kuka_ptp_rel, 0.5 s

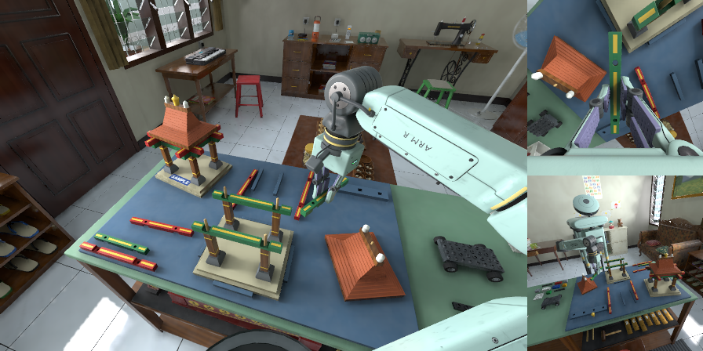R joints 85 106 -71 114 -68 100 -94, 601 -174 185, 1 0 -100, 79 61 0, 15. Torso joints 610. Base. Camera 240 -5 567, 75 -4 -66, -6 -100 0

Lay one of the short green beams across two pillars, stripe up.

PTP_REL {A1 -3.59, A2 2.44, A3 11.29, A4 7.30, A5 9.70, A6 4.14, A7 -5.38}
GRIP(0.3)
